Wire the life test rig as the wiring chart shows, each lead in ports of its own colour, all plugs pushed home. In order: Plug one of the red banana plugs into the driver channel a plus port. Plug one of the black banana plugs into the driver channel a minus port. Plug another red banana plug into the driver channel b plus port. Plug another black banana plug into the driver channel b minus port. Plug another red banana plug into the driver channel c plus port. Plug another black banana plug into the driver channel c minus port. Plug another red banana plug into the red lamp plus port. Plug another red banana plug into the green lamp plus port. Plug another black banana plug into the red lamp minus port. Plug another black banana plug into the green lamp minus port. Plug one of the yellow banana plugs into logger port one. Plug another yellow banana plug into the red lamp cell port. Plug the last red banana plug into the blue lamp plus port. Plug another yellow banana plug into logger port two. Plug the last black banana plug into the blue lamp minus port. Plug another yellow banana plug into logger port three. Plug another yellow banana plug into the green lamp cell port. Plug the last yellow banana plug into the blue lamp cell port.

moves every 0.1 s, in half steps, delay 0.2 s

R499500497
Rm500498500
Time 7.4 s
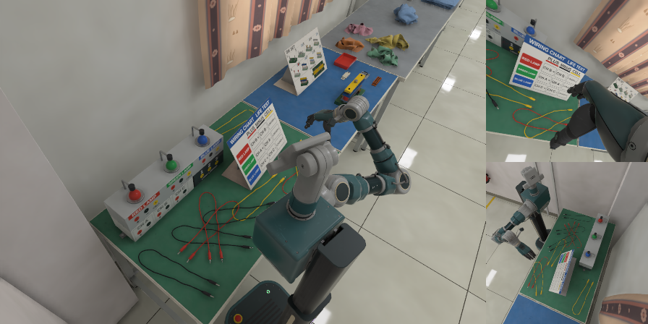C549 R588721482499600500436499577096t515488623i521606624m504606625r487607622l472604602e651727425

Ri498500500m500481499r500489501l500498501
Ri496500500m500456485r500458494l502476507
Ri495500500m502446462r502437467l506446496
Rm502461457r503451448l507440468
Ri498500500m502484470r502479458l505463455
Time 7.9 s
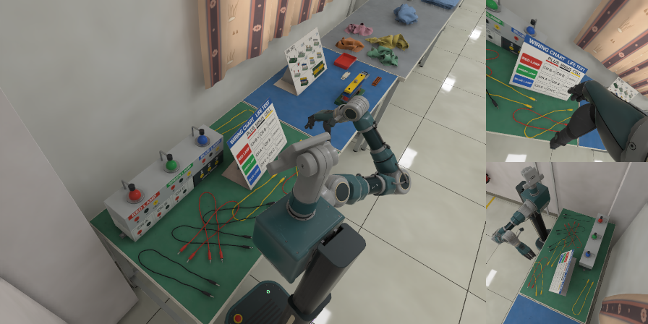C549 R588721482499600500436499577080t515488623i517606624m504560608r488560612l474575609e651727425

Rl501490466
Rm500499494
Ri500499500m500500496r500501495l500501494
R501508509507498492500t500506501i500494501m500500497
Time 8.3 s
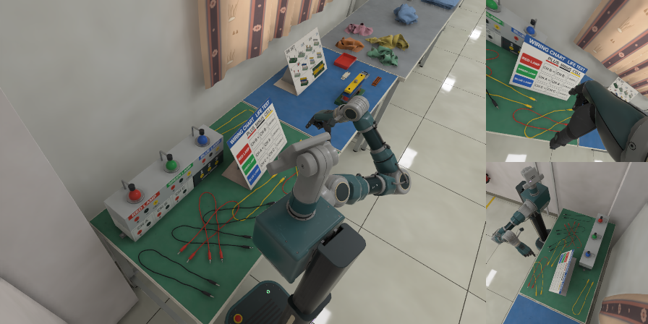C549 R588721482499600500436499577072t515488623i515605624m506544577r490539570l478538563e651727425

R507522525514496482500t500511501i500489501
R508540547528492471500t500512501i500486498
R506554567543490464500t500511499i500486492
R499558580553490465500t500511493i500487484
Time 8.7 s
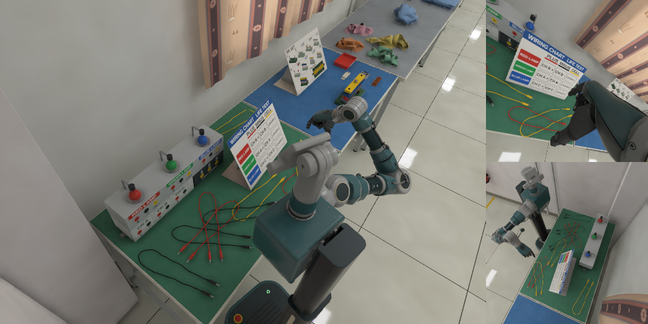C549 R590726488510599510434499575055t515498624i515593625m506544574r490540566l478539560e651727424

R491554587557492472500t500513485i500489486e506508475
R483546591561494482500t500510484i501490491
R476540593562496491500t501508489i502490497
R469534595561496501500t501511496i501490500
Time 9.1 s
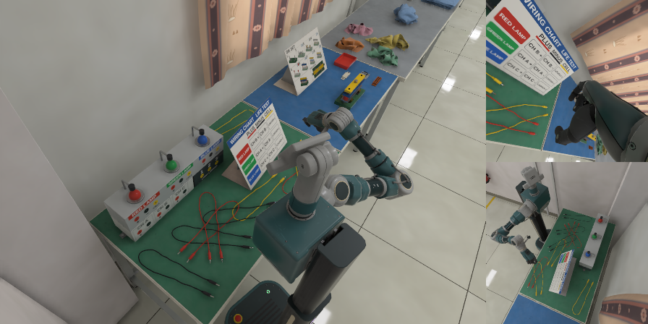C549 R590737507529584546429486569030t516514611i516576608m506544574r490540566l478539560e652728420

R465530596559496507500t501510499i500495501
R460524596555496512500t501508500i500498500
R458520596551494517500t500502498i501495497m500500499r500500499l501501499
R458518598546490521500t500496500i501498500m501500500r500499500l501500500
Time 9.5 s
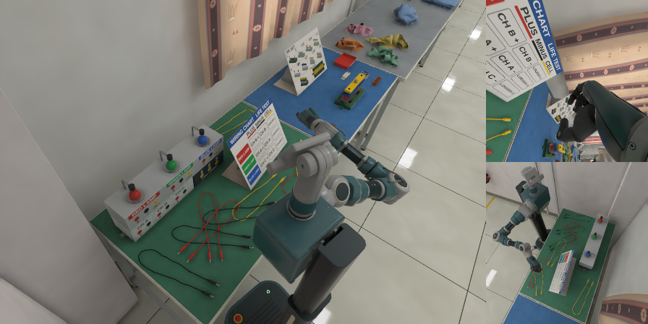C549 R584742529527559576428460557015t517526607i517567608m506544574r490540566l478539560e647738423

R460518598541488524500t500501500i500499501m500500501r500499500
R461516601533480521500m500500501
R465516602524470516500t501504500
R479516596511456504500t501506498i501493497m500500498r500501499l500501499
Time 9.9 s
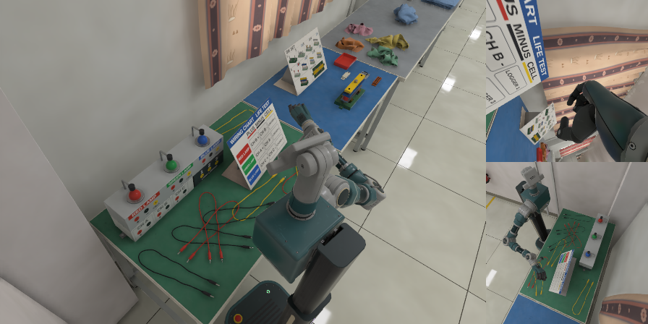C549 R575746550512539591432437536013t517526607i518565608m506544575r490540566l479539560e629756429

R498520584502444488500t500501500i500500499m500500499r500501500l500501500
R524516562495440469500i500501500m500500501e534354595
R542514539493444456500m500500501l500500501
R553512519495448446500
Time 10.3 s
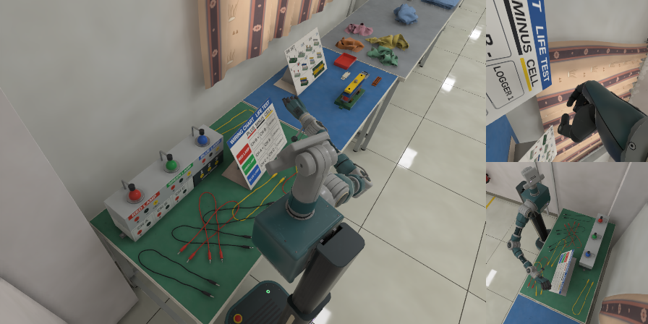C549 R571750567486535592422439511008t518530606i518563607m506543573r490540566l479540559e630739446

R558514508498452441500
R561518501501456437500
R561520493506460435500
R563520487513462435500
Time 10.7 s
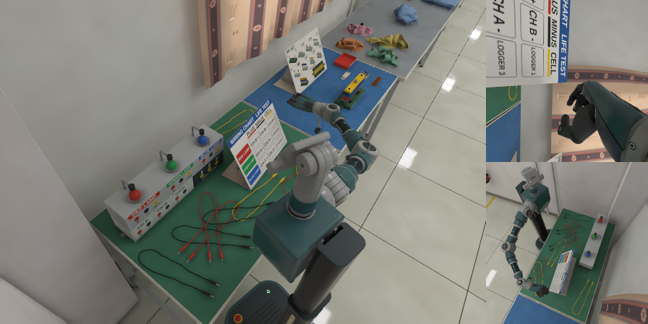C549 R583754571469548582405479477011t517528607i518564607m506543574r490541566l479539560e627722458

R562520482519464435500
R550516483517470447500
R525506487509484471500
R506500494
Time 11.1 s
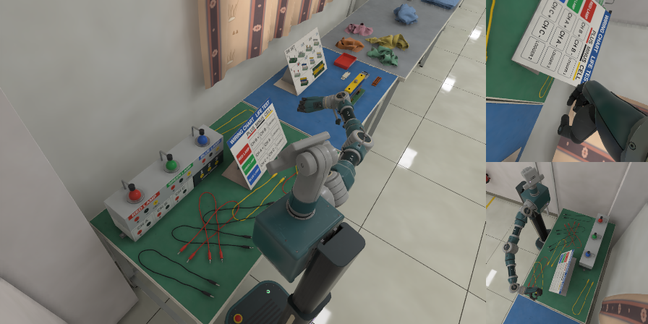C549 R595758569471552580413519455011t517528607i518565607m506543574r490541566l479539560e623717462

hold
R496498494500500500500
hold
R501498492501498496500
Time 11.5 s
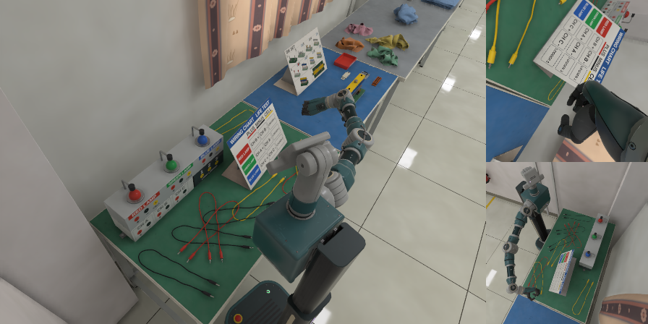C549 R597759569471553580416527452011t517528607i518565607m506543574r490541566l479539560e623716463

R511506480513484481500
R522512465525466462500
R527514454532454454500
R522510452532448454500
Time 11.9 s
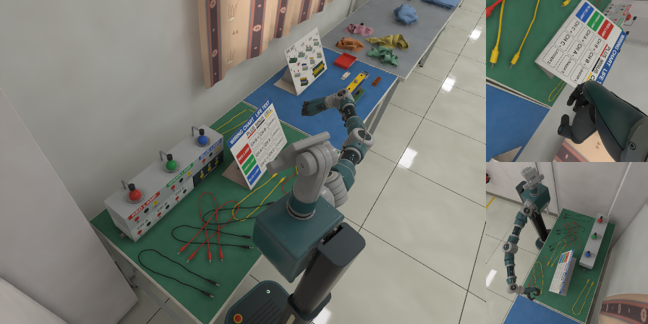C549 R599761566469550581427541446011t517528607i518565607m506543574r490541566l479539560e627715460

R511506453531446455500
R500500454531444455500
R490490453531442457500
R478478453530442459500
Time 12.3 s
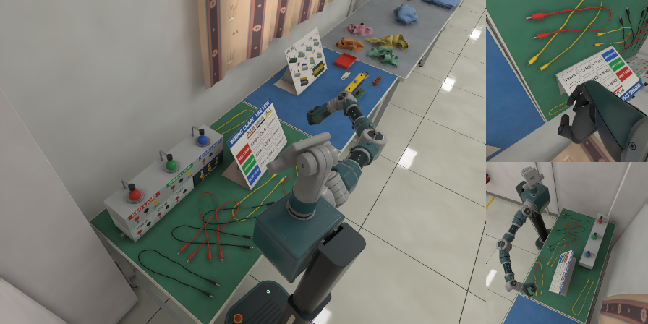C549 R601762557454544577469573439011t517528607i518565607m506543574r490541566l479539560e635707455

R459466453526440460500
R440454453521440461500
R422446456517442459500
R412444459516446457500
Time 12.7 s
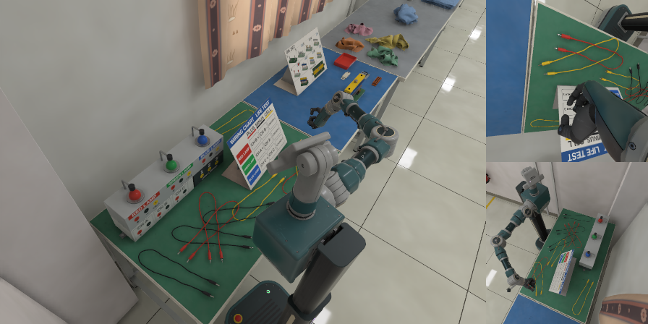C549 R593756547437548561517585451011t517528607i518565607m506544574r490541566l479539560e639699451

R407446463517448455500
R404448465521450456500
R402450464526448458500
R401454462532448460500
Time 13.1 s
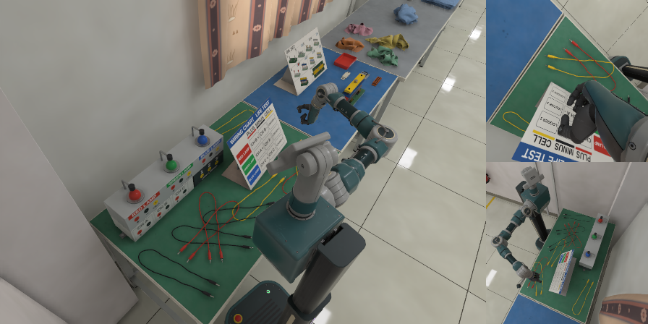C549 R577747540434560544554580472011t517528607i518565607m506544574r490541566l479539560e634705455

R400460459535446463500
R400466457538444468500
R401470455538440473500
R404474454539438477500
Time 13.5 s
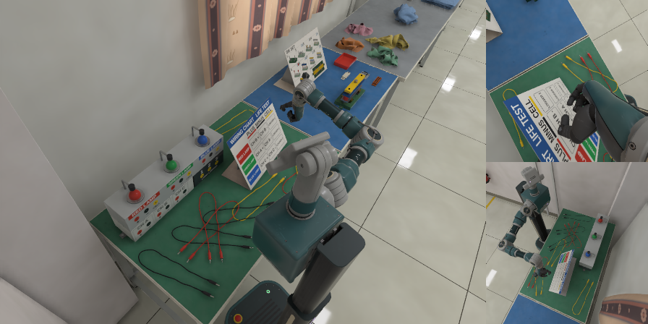C549 R556739532437570534577562514011t517528607i518565607m506544574r490541566l479539560e626711461

R403478450538436481500
R403484448537436483500
R404488446537436485500
R404490446536436486500
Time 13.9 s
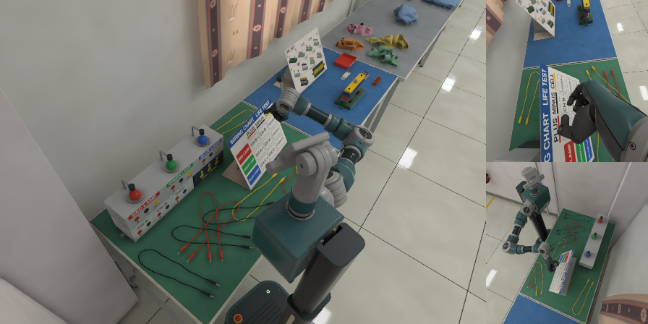C549 R536734523436573524568539562011t517528607i518565607m506544574r490541566l479539560e621714464

R421494453529446488500
R443498462521460492500
R469498477511478497500
R489500488
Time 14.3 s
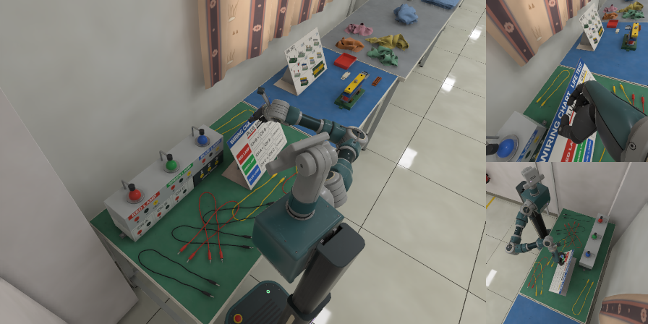C549 R517733513436575514536514592011t517528607i518565607m506544574r490541566l479539560e617717466

R499500496500498500500
hold
R499498497
R497498495t500498500i499502500
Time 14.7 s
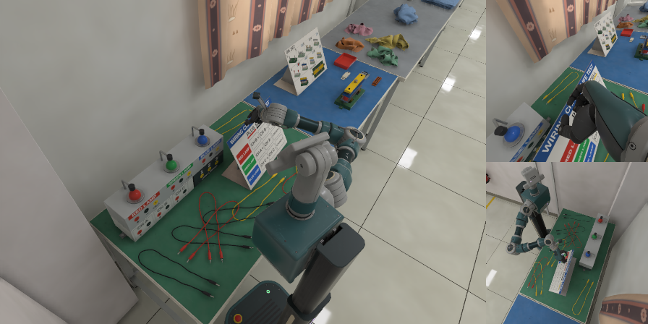C549 R516733511435575512533513594011t517528607i518565607m506544574r490541566l479539560e617717466

R492498480501494498500
R483500461503486497500t500499500
R470512436504476495500i500501500
R461526420504468493500
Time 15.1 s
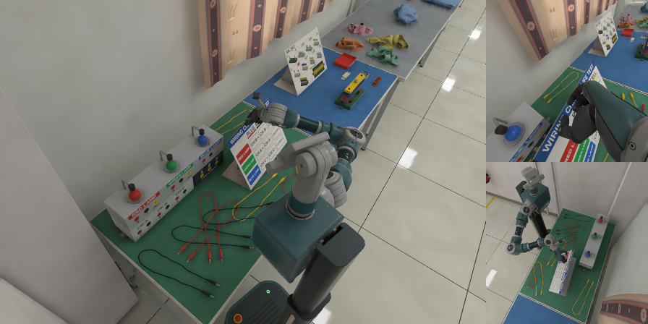C549 R514733508436576510529512595013t517527607i517566608m506543574r490541566l479539560e616718466

R455536412504466493500
R456540410504464495500
R458544411502464494500
R459544413502464494500
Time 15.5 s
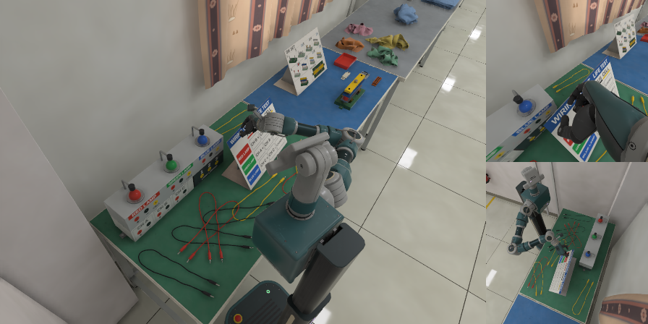C549 R505740491438579497506508599013t517527607i517567608m506543574r490541566l479539560e614721467

R456544414502464494500
R456544414503462497500
R454544414503462497500
R456546414503464497500
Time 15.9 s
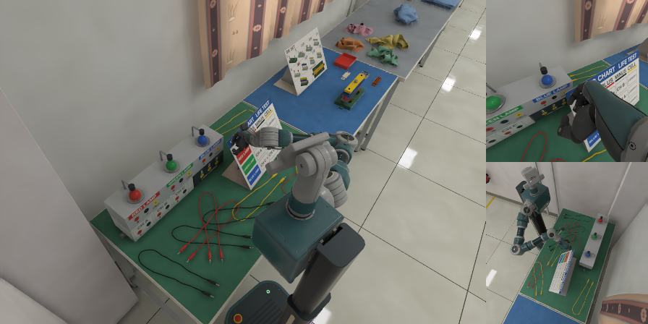C549 R498748475444581485484507598013t517527607i517567608m506544574r490541566l479539560e609727467

R456548414501464496500
R456546414503464497500
R456546416503462497500
R456548416503462497500
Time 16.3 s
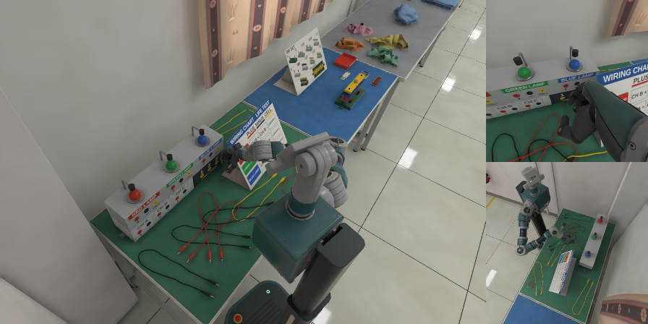C549 R489758457452583472458506591013t517527607i517567608m506543574r490541566l479539560e601734467

R456548416503464497500
R456548414503464499500
R454548416504464499500
R456550416504464499500
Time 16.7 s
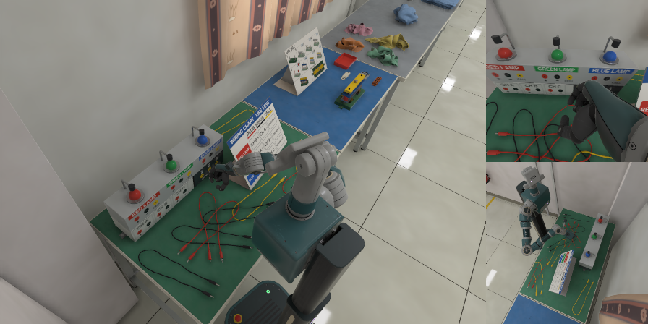C549 R479770438464585461433506574013t517527607i517567608m506543574r490541566l479539560e590742466

R456552416504464499500
R456552416504464499500
R455554418506464500500
R454554420506464502500
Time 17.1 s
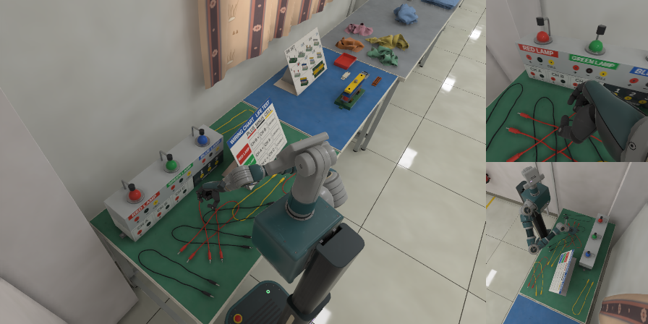C549 R471780423474586456418505557013t517527607i517567608m506543574r490541566l479539560e578748463

R454558422506466502500
R455560424506468502500
R460556435506470502500
R469550448505474504500
